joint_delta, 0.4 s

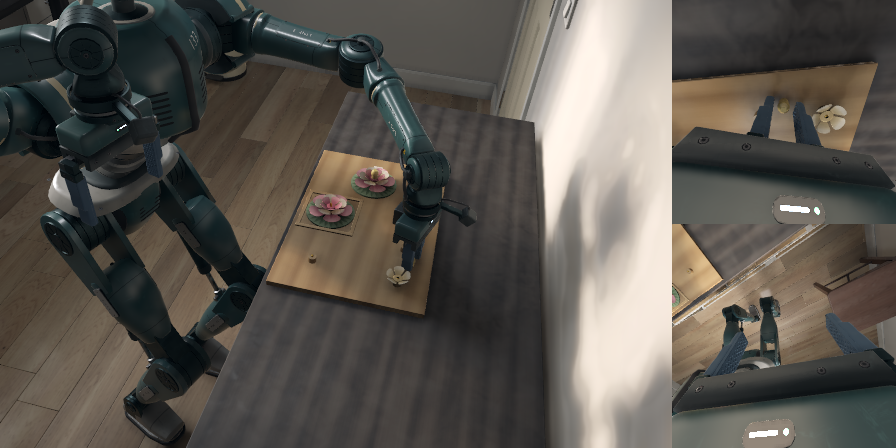R joints -2 120 36 120 -47 99 -136, 293 -296 332, 0 0 -100, 0 -100 0, 110. L joints 89 12 -104 55 -83 77 -140, 589 90 35, 1 0 -100, -4 -100 0, 28. Torso joints 340. Base. Camera 814 -706 832, -33 67 -67, 87 49 5

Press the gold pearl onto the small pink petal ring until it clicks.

L500500500500500500500472
